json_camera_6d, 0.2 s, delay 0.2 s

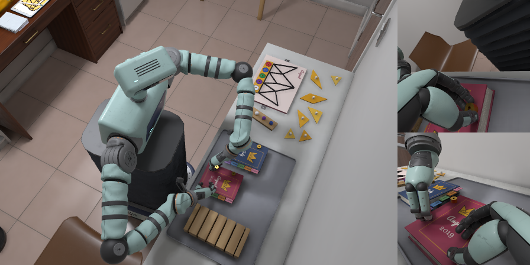R 30 221 1476, 10 -26 96, 99 8 -8, 22, tips 13 22 104, 20 57 105, 5 57 105. L 79 148 1517, 2 50 87, 89 -40 22, 9, tips 13 -28 104, 20 -50 105, 5 -50 105. Base. Camera 1438, -2 -50 -87
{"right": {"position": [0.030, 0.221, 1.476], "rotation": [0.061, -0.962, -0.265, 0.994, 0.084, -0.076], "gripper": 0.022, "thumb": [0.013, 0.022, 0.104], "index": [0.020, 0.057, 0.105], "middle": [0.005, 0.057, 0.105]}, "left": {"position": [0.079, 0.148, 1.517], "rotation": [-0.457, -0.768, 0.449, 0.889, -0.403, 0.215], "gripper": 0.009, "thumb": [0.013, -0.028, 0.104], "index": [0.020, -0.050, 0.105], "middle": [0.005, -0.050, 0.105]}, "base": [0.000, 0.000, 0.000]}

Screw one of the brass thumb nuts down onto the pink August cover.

{"right": {"position": [0.030, 0.224, 1.478], "rotation": [0.068, -0.962, -0.265, 0.994, 0.089, -0.071], "gripper": 0.024, "thumb": [0.013, 0.022, 0.104], "index": [0.019, 0.056, 0.105], "middle": [0.004, 0.060, 0.106]}, "left": {"position": [0.077, 0.148, 1.517], "rotation": [0.270, -0.840, 0.472, 0.963, 0.224, -0.151], "gripper": 0.000, "thumb": [0.014, -0.046, 0.097], "index": [0.018, -0.043, 0.103], "middle": [0.004, -0.040, 0.101]}, "base": [0.000, 0.000, 0.000]}
